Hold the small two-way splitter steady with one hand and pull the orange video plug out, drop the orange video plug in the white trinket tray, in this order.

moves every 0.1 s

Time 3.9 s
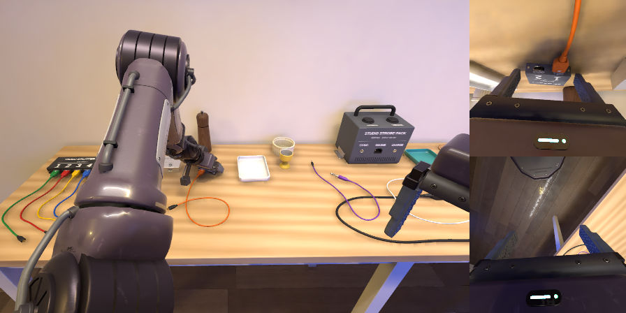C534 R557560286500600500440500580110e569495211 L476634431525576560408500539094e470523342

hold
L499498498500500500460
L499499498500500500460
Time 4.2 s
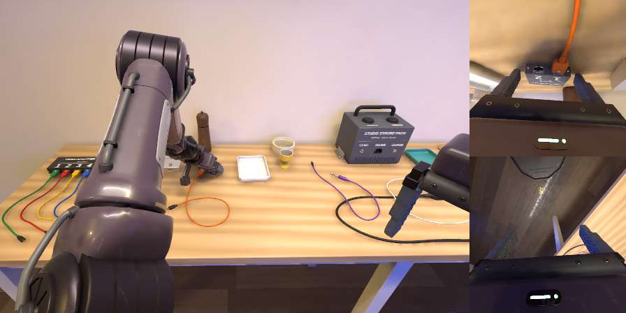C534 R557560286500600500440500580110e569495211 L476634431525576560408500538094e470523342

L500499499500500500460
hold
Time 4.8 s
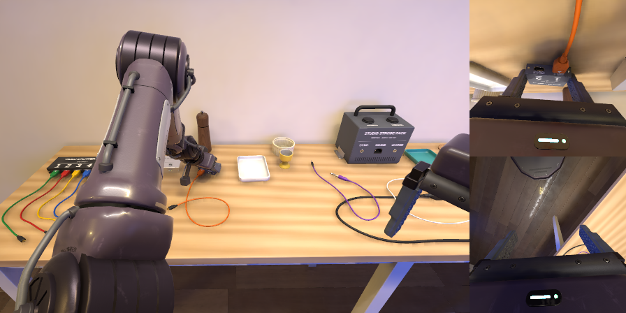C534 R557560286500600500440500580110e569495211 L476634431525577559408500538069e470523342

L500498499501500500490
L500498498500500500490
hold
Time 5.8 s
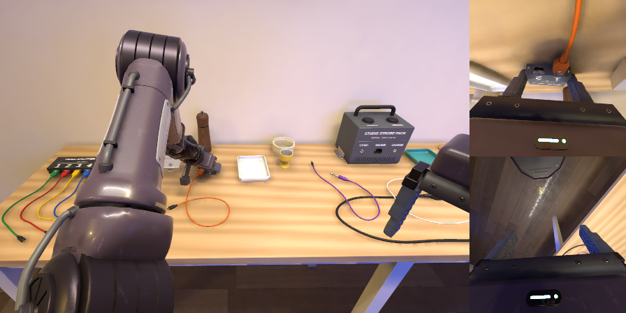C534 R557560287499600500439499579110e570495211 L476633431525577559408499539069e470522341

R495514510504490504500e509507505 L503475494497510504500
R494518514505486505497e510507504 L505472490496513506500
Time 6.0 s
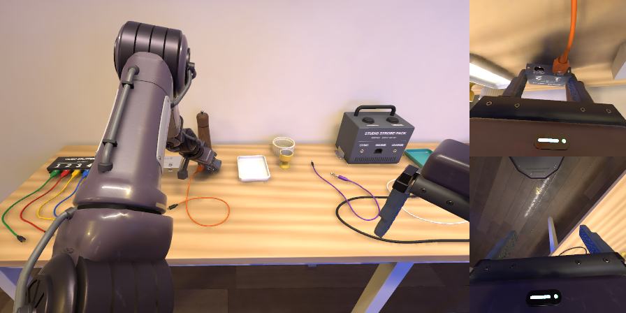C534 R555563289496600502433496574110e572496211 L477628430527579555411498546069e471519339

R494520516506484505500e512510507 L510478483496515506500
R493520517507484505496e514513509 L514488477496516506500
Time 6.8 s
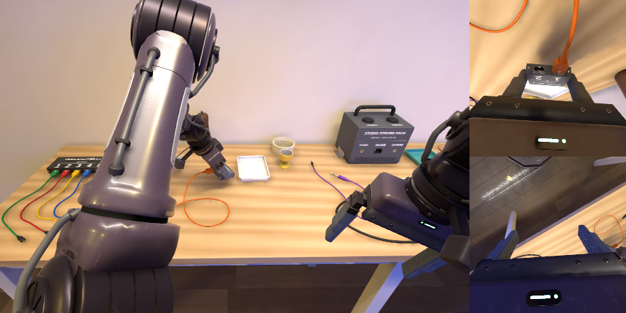C534 R549582306479596516409474531106e583508219 L490623409535589528445495583069e481511333

R493520517510485504500 L517499472497517502500
R494520517510485503500e505513510 L517499471497517501500
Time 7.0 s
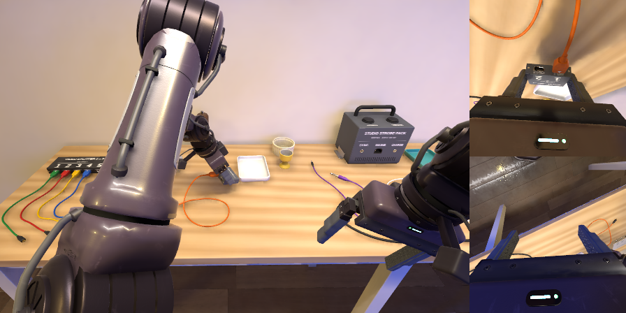C534 R548587310473594520407470518106e586512220 L494623403537590521457497590069e484510332

R493520517510485502496e503513511 L517499471497518500500
R492519517510486502500 L517499471496518500500
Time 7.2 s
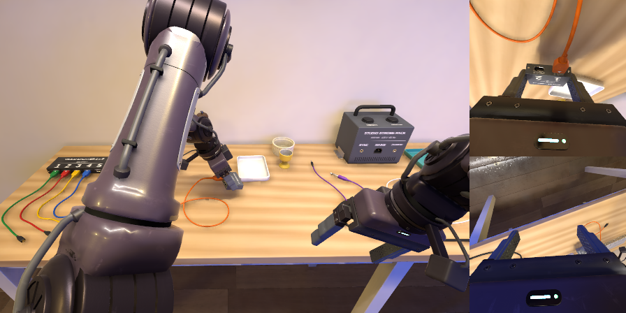C534 R546591315469592524406467505102e586514222 L497623397539591514470499595069e486510331

R493519517510486502500 L517499472497517499500
R494519518511486501500 L517499471497517498500
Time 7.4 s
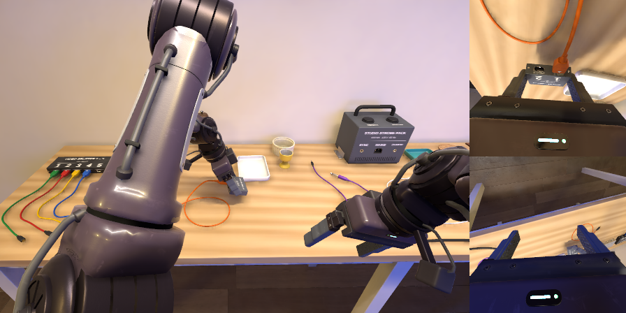C534 R545596319465590527406466492102e588518225 L501623391541591506483501598069e488510330

R493520517511486501500 L518499471497517498500
R493519517511487501497 L517498472498517497500
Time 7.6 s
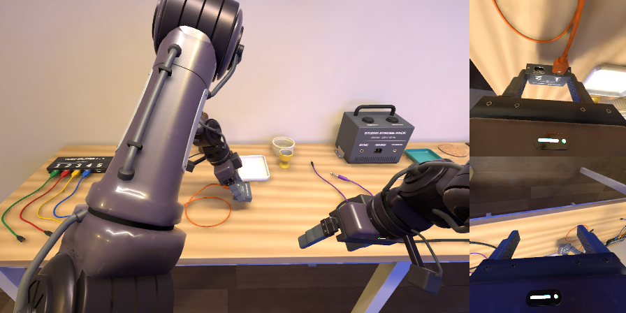C534 R543600323461587530408466478102e588522227 L506623385543590499496504600069e489510330

R494519517512487501500 L516499471498517496500
R493519517512487501500 L517499471498517496500
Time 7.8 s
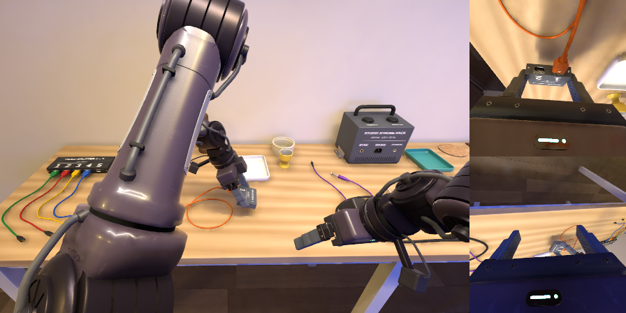C534 R542605327457584533411468466099e589526230 L509623379545589492509505599069e491510329

R493519517512487501500 L518498471498517495500
R494519517513488500500e498518513 L517498471498517494500
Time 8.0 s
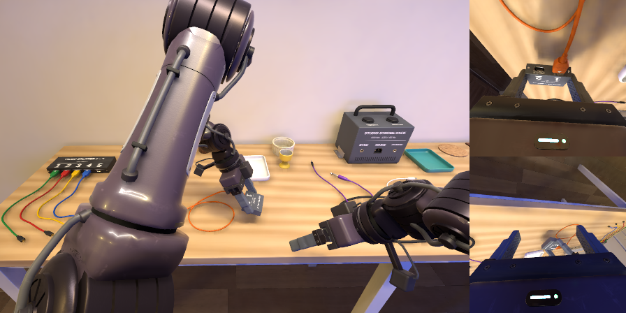C534 R540609332453580536416471455099e589530233 L513623373546587484523506597069e492510329

R493519517513488500500e496518514 L516499472498517494500
R493519517513488500496 L516500473498516493500
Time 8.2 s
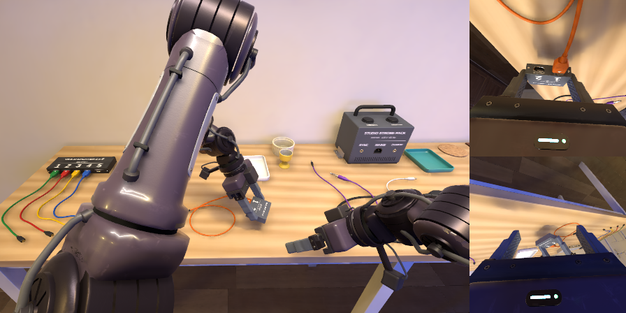C534 R538614336449577539421476444099e588534235 L517623366547585477536506593069e493511329

R493519517513488499500 L514504476499516493500
R494519517514489499500 L511510479499515492500
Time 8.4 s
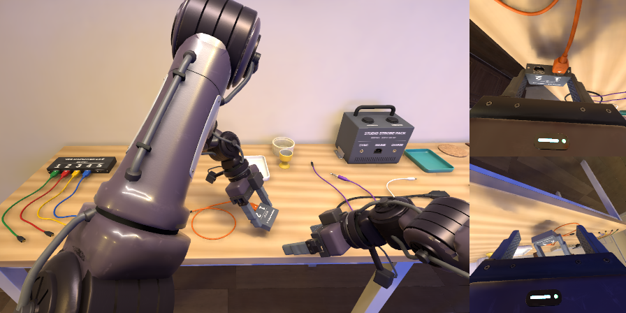C534 R537619340446573541426482435098e587539238 L520625361549582470547504588069e494512330

R493519517514490499500 L507518487499514492500
R493518516513490499500 L502523493499512493500
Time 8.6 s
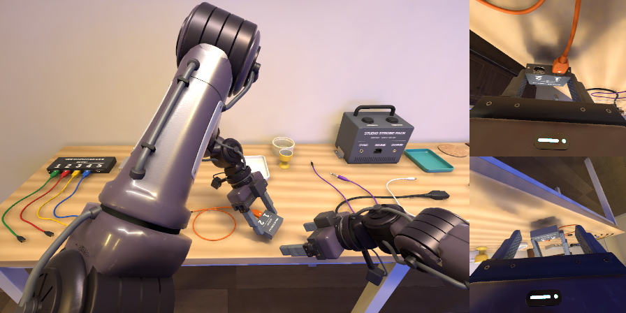C534 R535623344443569544432490427095e586544241 L522629358550579464557502582069e494517334

R495513512511492499500 L500517497499507496500
R497508507508495499500 L500509499500502498514
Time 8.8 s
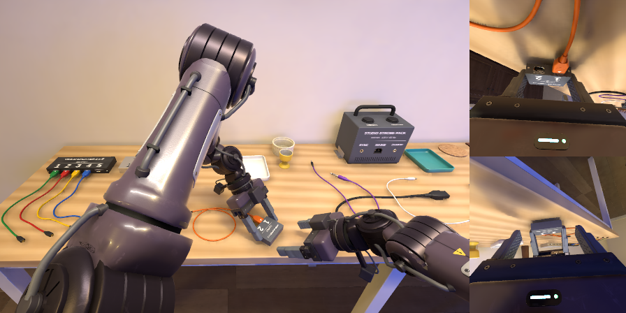C534 R534627347440566546437497422095e585549242 L522633357550576460562501579069e493522336

L500502498
hold
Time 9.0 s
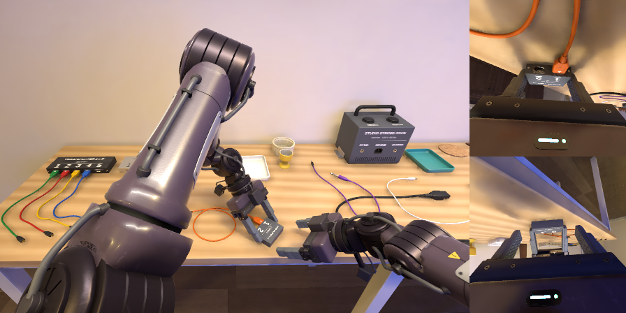C534 R534628348440564547439500421095e584550243 L522634357551576460562500578069e493523337

hold
R499499499
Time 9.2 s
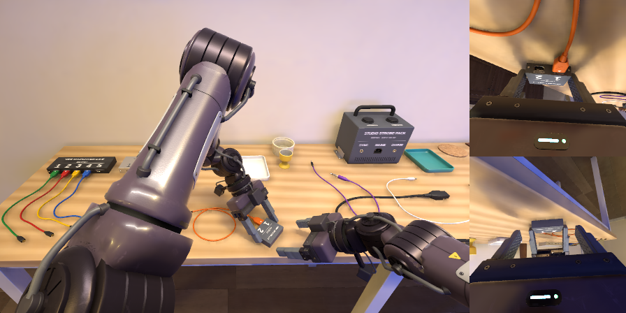C534 R534628348440564547439500421095e584550243 L522634358551576460562500578081e493522337

hold
hold
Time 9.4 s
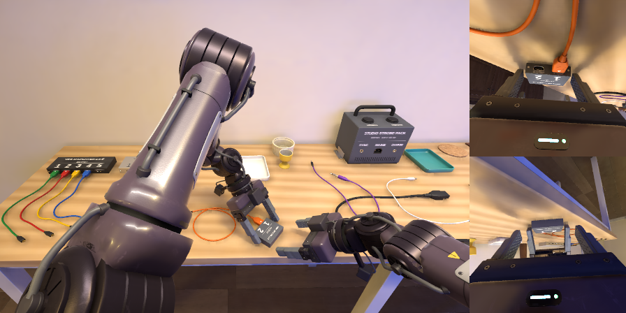C534 R534628348440564547439500421095e584550243 L522634358551576460562500578083e493522337

hold
R500499498
hold
R500499498
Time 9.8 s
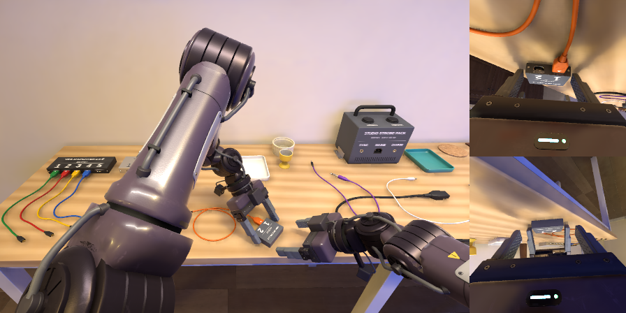C534 R534628348440564547438500421095e584550243 L522634358551576460562500578083e493522337

R500499497
hold
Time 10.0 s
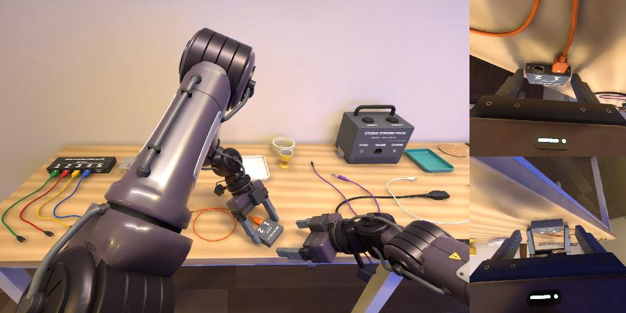C534 R534628348440564547438500421095e585550243 L522634358551576460562500578083e493522337

hold
R500498499
hold
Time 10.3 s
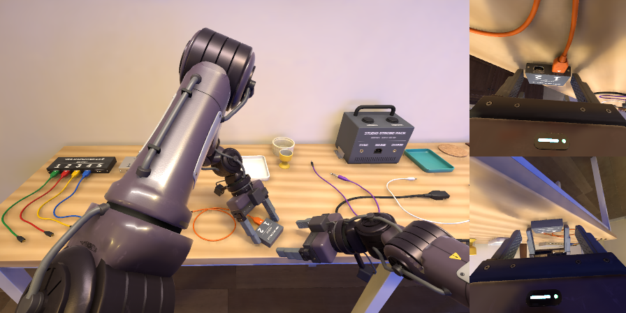C534 R534628348440564547438500421095e585550243 L522634358551576460562500578083e493522337

R499500499 L500496498
R497501501 L499491498
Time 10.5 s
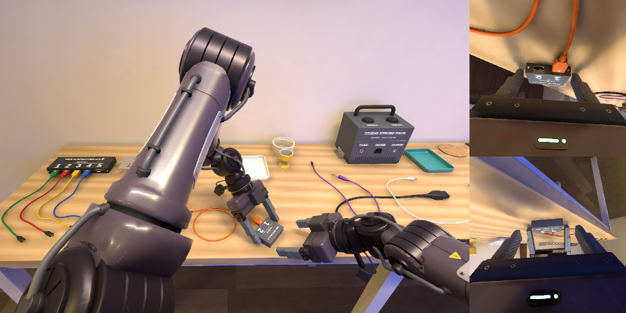C534 R534628348440564547438500421095e585550243 L522634358551576460562500578083e493522337

R494502503 L498486501
R490504506 L495482505
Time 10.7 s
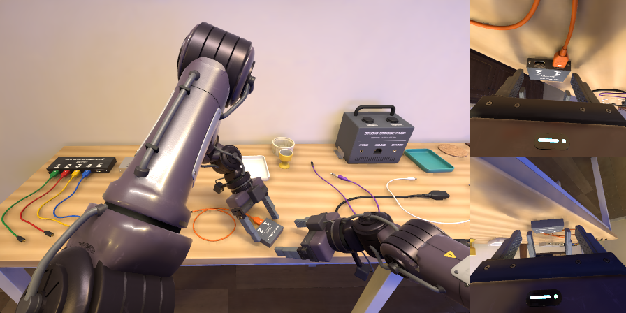C534 R533628349440564547439500421095e583551244 L522631358551576460562500579083e493520336

R489506508 L492484510500500501460
R488506508 L489492516500500501460
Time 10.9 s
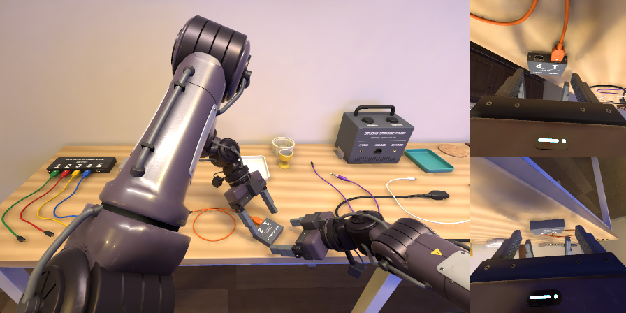C534 R530630351439564547439500421095e581553246 L520627361550577460562500579083e491519336

R490506508e490516508 L489501516500500500460
R490506507e491518507 L491508512
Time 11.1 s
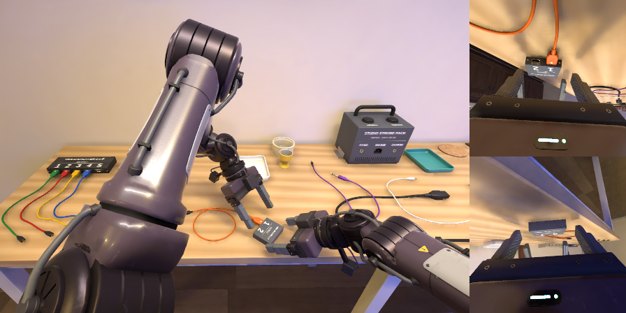C534 R528631353440565547439500421095e579555248 L518627365550577460562501579083e488520338

R490504506 L496511507
R492502505501501500500 L500512500501500500466
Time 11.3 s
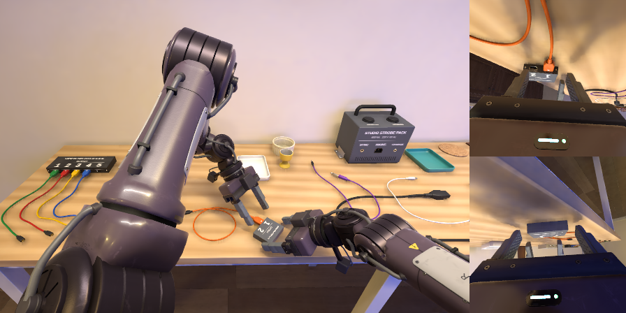C534 R526632355440564547439500421095e577558249 L517630366550576460562501579058e487523339

R493503503 L502511496
R495501502 L503509496
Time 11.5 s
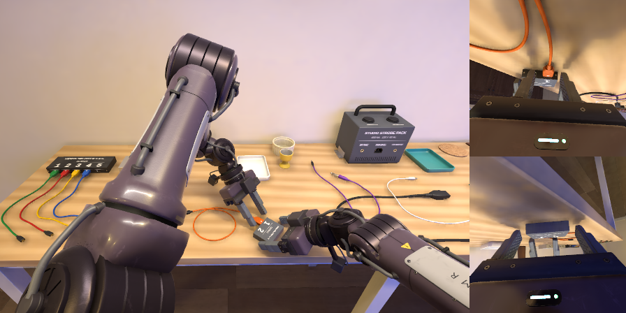C534 R524633356440564548438500422095e576559250 L517633366550577460562500578043e488525340

R497500500 L501505498
R499500499
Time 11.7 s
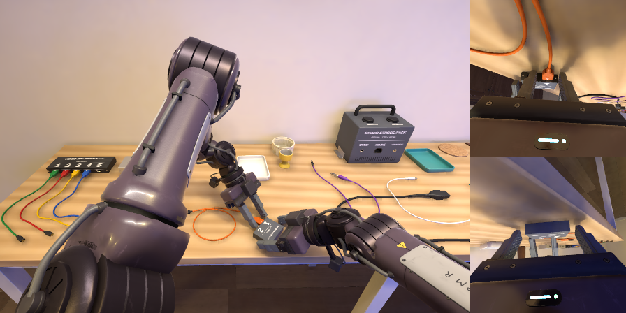C534 R524633357440564548438500422095e575559250 L518634366550577460562500578038e488526341

hold
L500499498
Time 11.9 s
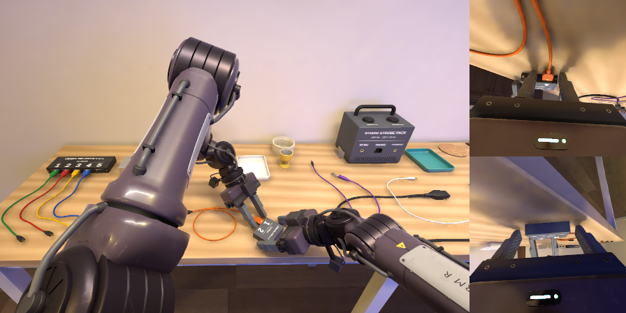C534 R524633357440564548438500422095e575560250 L518634366550577460562500579038e488526341

R500499498500500500460
R500499498500500500460
R499499499500500500460
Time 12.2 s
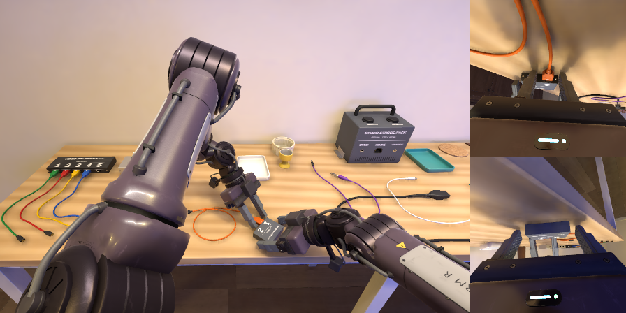C534 R524633357440564548438500422095e575560250 L518634366550577460562500579038e488526341

hold
R500499498500500500460
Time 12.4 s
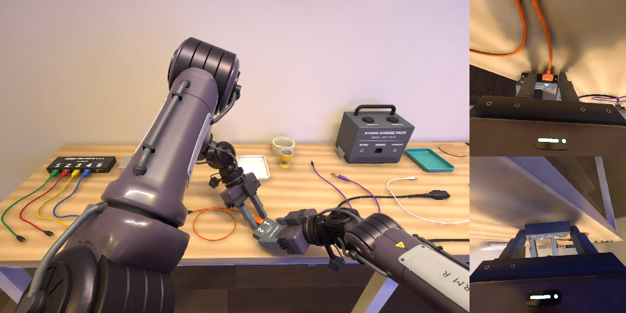C534 R523633357440564547438500422071e575560250 L518634366550577460562500579038e488526341

R500499498500500500460
R500499498500500500490
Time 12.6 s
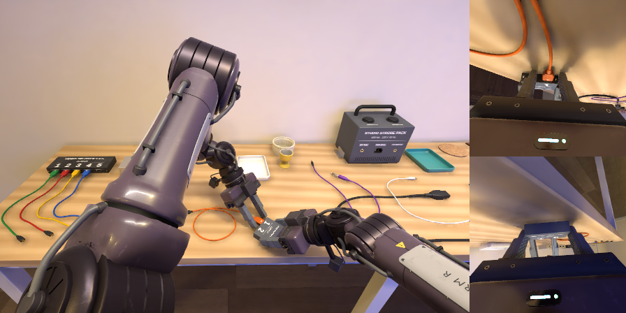C534 R524633357440564547438500421069e575560250 L518634366550577460562500579038e488526341

R500499498500500500490
R500499498500500500490
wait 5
L500499498500500500462
hold
hold
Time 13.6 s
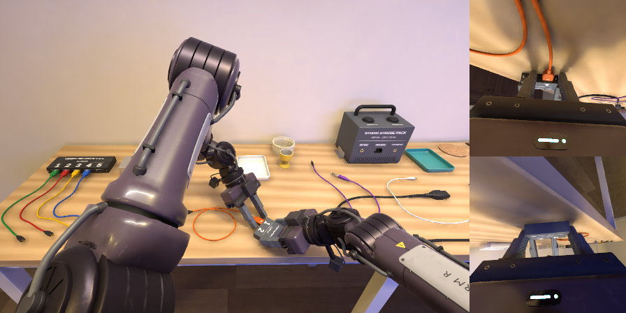C534 R524633357440564547438500421069e575560250 L518634366550577460562500579034e488526341

hold
hold
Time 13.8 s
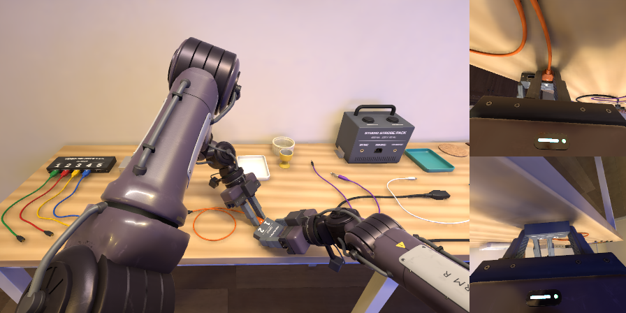C534 R524633357440564547438500421069e575560250 L518634366550577460562500579019e488526341

hold
L499499499
L498499500
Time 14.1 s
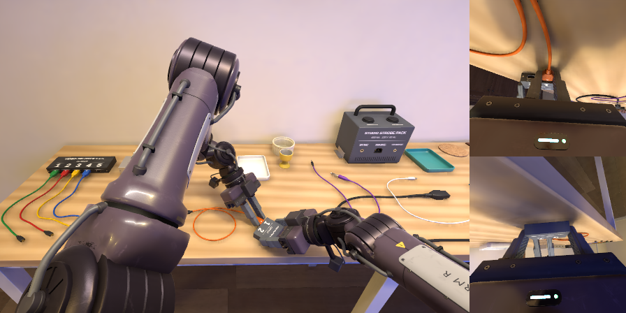C534 R523633357440564547438500421069e575560250 L518634366550577460562500579019e488526341

L496499502501500501500
R501499498500501499500 L493499504
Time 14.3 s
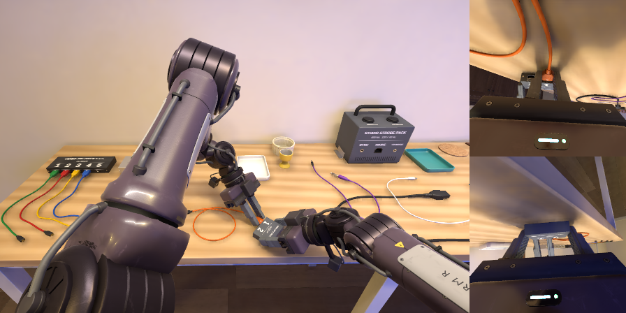C534 R523633357440564548438500421069e575560250 L517634366550577460562500578019e488526341

R502499498499501498500 L490499506501499502500
R503500497498501498500 L487499508502499502500
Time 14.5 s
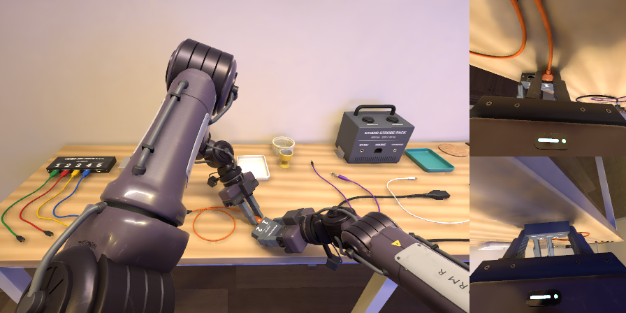C534 R522633357440565547438500422069e574560251 L516634367550577460562500578019e487526341

L487499509
L490499507
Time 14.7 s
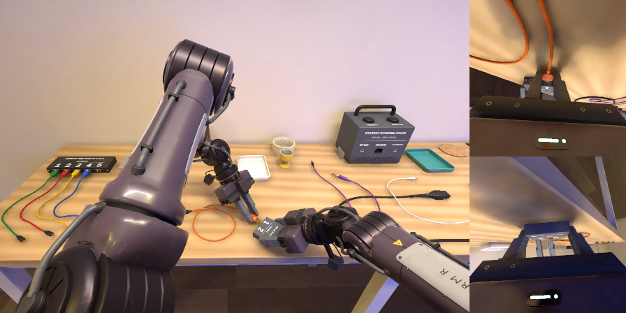C534 R524633357441565547437500422069e574559251 L513634369549578461562500579019e486526342

L497499502501500501500
hold
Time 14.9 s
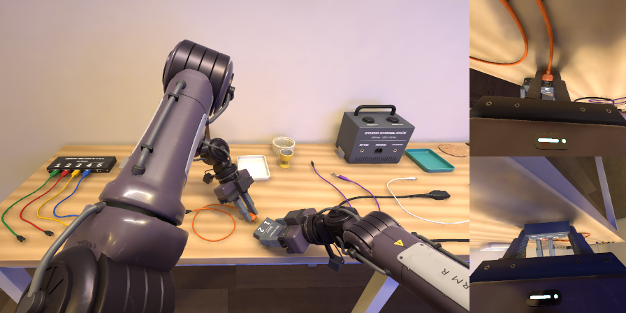C534 R524633357441565547437500422069e574559251 L513634370549579462562500579019e486526342

hold
hold
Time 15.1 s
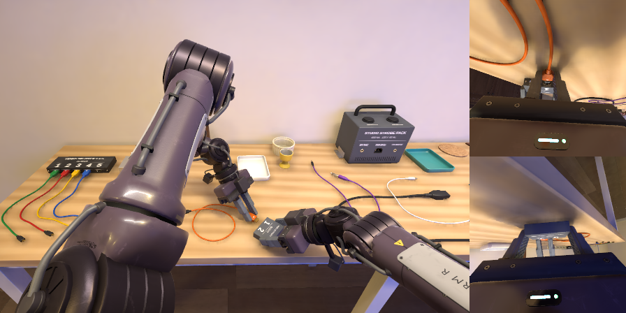C534 R524633357441565547437500422069e574559251 L513634370549579462562500579019e486526342

R501500498500501499525 L500490499500498501500
L500481500501495502500
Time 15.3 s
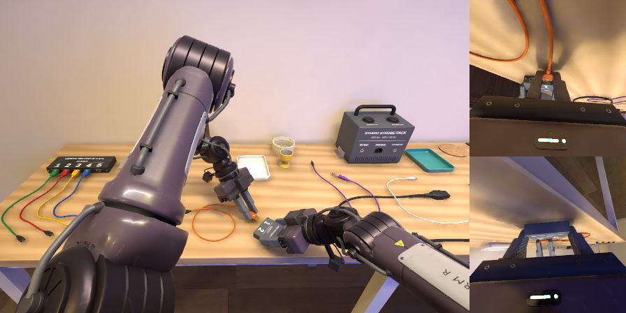C534 R524633357441565548437500422069e575559250 L513632370549579463560500580019e486525341

L500473504501490504500
R500499498 L501469510501486505500
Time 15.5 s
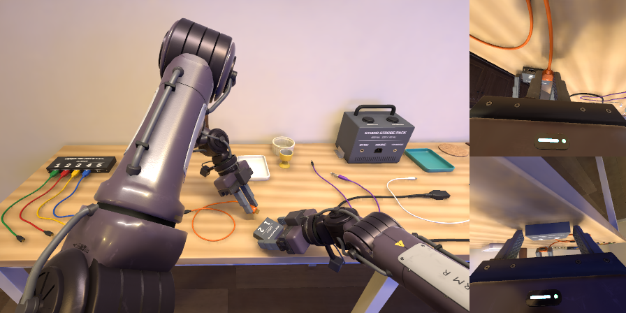C534 R524634357442566548437500423094e575559250 L513625372549581468552502585019e487520338

L502477517502484506500
R500497498 L503489524502483506500
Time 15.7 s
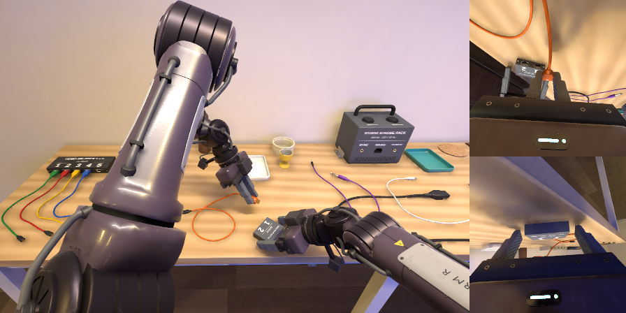C534 R524633357442566548437500423094e575559251 L513621377549584476541503591019e487515335

R502492497 L503496528502482504500
R505485495 L503498530502482503500
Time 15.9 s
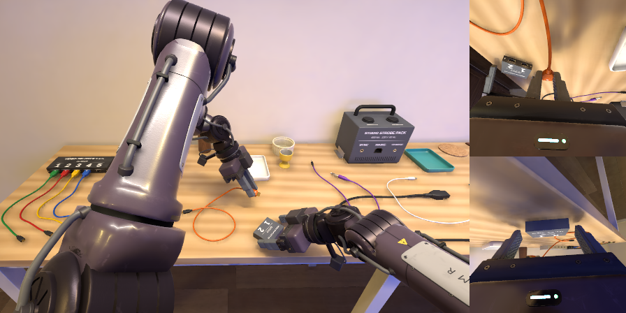C534 R525631356442566548437500423094e575558250 L514621383549586484527503596019e486514334

R509475491 L503499529502482503500
R514466486 L504499529503481503500
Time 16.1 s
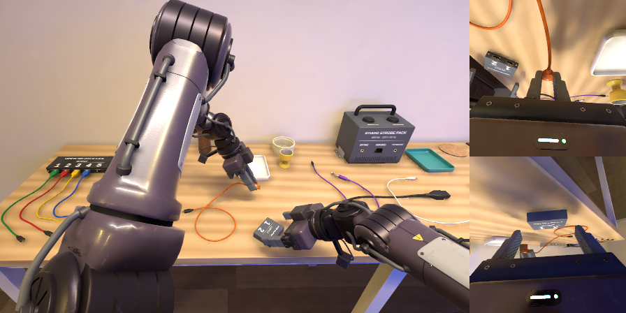C534 R527625354442566548436500423094e578554248 L515621390549587492513502599019e486514334

R521465481 L504499529503481502500
R525469478 L504498529503481501500
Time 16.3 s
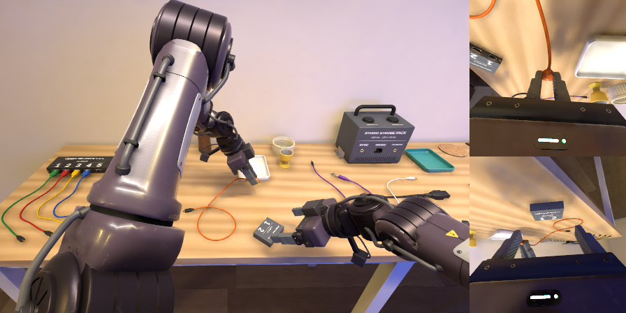C534 R532618350442566548436501423094e584548244 L516621397548588500499500600019e486514335

R520476482e515483484 L503499529502481500500
R513485487e507487491 L502499530502481499500
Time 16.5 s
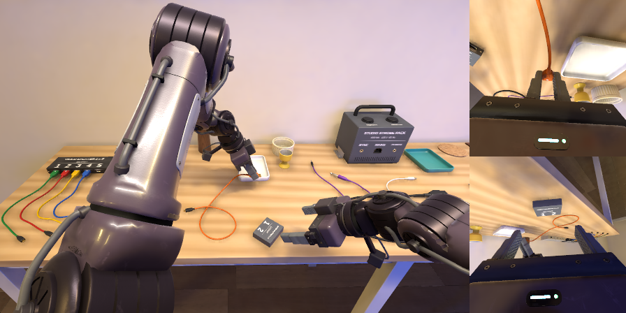C534 R536613347442566548436501423094e588544239 L516621404548587509484499599019e485515335

R506493493e502497498 L502499530503482498500
Re500503501 L503498530503482497500
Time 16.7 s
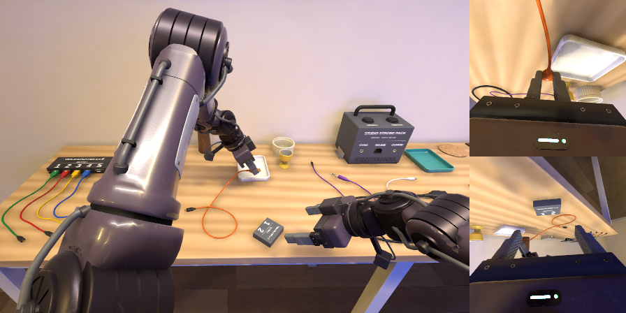C534 R537613346442566548437500423094e589543238 L517621411548586517470498595019e485516336

L504497529503482497500
L503498529503481496500
